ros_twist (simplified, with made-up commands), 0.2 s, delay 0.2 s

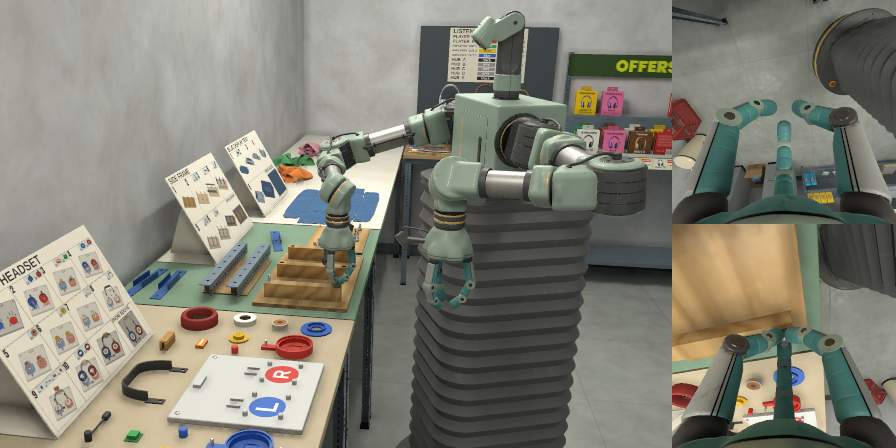R 433 -49 58, 0 0 -100, -46 89 0, 2, tips 0 -9 146, 8 5 145, -8 5 145. L 314 410 188, 0 0 -100, 0 -100 0, 21, tips 0 19 146, 16 -9 147, -16 -9 147. Base. Camera 769 1544 702, -20 -94 -29, -98 20 1

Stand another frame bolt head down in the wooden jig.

right_twist: {linear: {x: 0.000, y: -0.001, z: 0.030}, angular: {x: 0.00, y: 0.00, z: -0.27}}
right_gripper: {position: 0.000}
right_thumb: {thumb_x: 0.000, thumb_y: 0.000, thumb_z: 0.000}
right_index: {index_x: -0.008, index_y: -0.003, index_z: -0.006}
right_middle: {middle_x: 0.000, middle_y: 0.000, middle_z: 0.000}
left_twist: {linear: {x: 0.002, y: 0.000, z: -0.001}, angular: {x: 0.00, y: 0.00, z: 0.00}}
left_gripper: {position: 0.021}
left_thumb: {thumb_x: 0.000, thumb_y: 0.000, thumb_z: 0.000}
left_index: {index_x: 0.000, index_y: 0.000, index_z: 0.000}
left_middle: {middle_x: 0.000, middle_y: 0.000, middle_z: 0.000}
cmd_vel: {linear: {x: 0.000, y: 0.000}, angular: {z: 0.00}}
